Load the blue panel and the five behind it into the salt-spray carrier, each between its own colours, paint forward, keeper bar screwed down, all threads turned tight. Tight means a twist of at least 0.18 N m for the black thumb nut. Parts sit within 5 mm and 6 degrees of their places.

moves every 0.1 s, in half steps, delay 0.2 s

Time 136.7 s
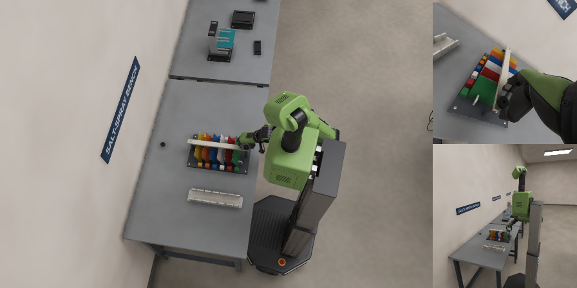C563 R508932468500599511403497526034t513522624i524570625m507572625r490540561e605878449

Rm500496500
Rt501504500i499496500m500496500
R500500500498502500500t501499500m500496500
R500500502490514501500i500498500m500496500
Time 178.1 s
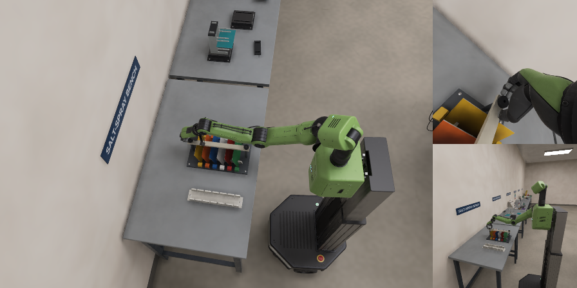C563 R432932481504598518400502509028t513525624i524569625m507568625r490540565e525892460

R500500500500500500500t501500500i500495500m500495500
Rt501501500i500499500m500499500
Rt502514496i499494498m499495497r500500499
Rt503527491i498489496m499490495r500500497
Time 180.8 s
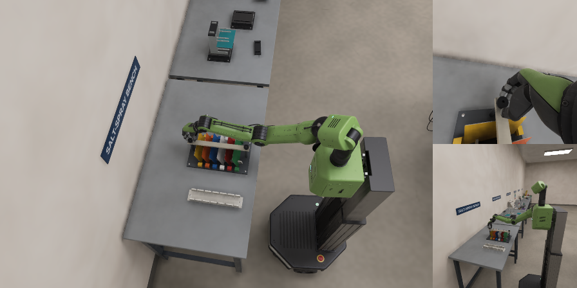C563 R432931481495598483421507561024t507527623i524566625m505566625r490542556e526892463

R502446498513484504500
R502438498514486516500t503496500i500503500m500503500r500499505
R506440497514490526500t502494500i500506500m500506500r500500503
R506444497512494533500t501492500i500507500m500508500
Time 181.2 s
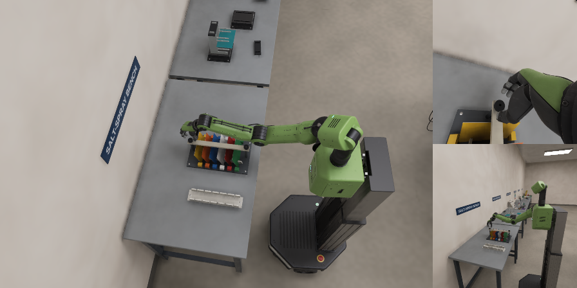C563 R432923481495599491414500551044t513517624i524576625m506576626r490540563e527894463

R506452497509498535500
R504458497507498535500t500497500i500503500r500500501
R504466497506498531500
R504476499503498522500
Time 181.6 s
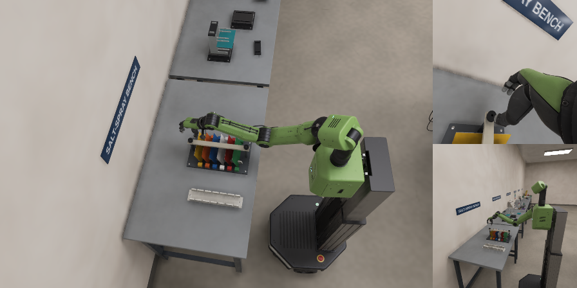C563 R432911481472596498415476547059t515510624i524583625m506584626r490540565e535902464

R504486499502500512500
R500494498501500506500
R500500498
hold
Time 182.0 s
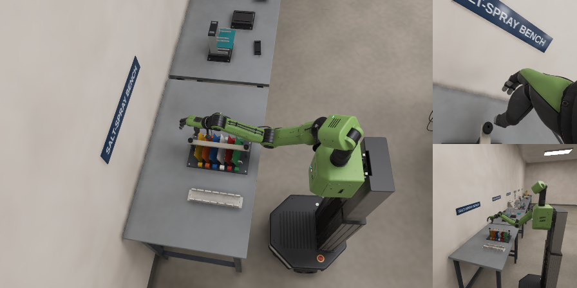C563 R432907481459591500419463545060t515509624i524584626m506585626r490540566e538905465

hold
hold
hold
R500500498
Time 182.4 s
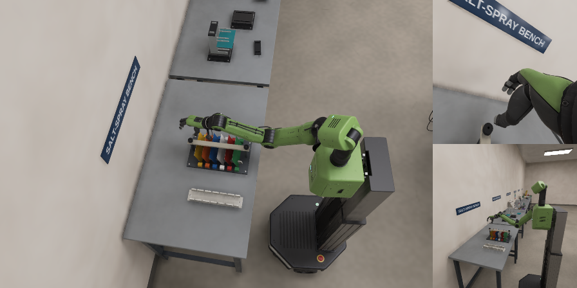C563 R432907481458591500419463545060t515509624i524584626m506585626r490540566e539905465

hold
hold
hold
hold
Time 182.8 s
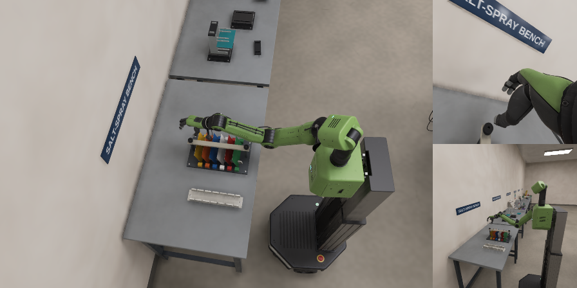C563 R432907481458591500419463545060t515509624i524584626m506585626r490540566e539905465

hold
